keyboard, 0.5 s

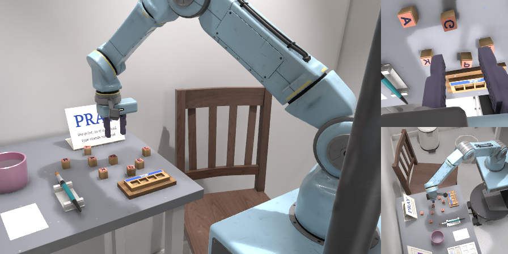R -207 379 880, 0 100 0, 83 0 56, 33. Camera 1281, 2 37 93, 100 -4 0

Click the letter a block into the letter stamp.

> a59 f36 s11
